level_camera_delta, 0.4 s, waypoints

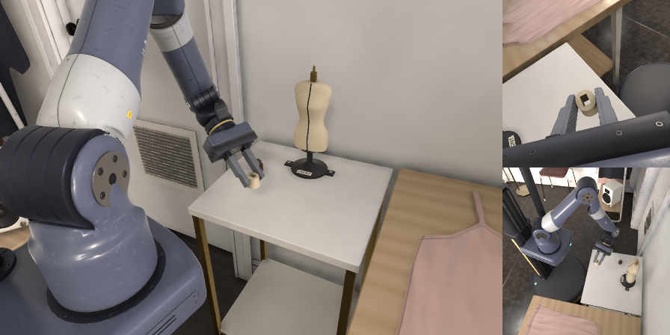R -19 415 610, 49 63 -60, -78 1 -62, 28. Base. Camera 507, -3 54 84, 100 5 0

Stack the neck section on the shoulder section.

R497462506502553500498 B500500500
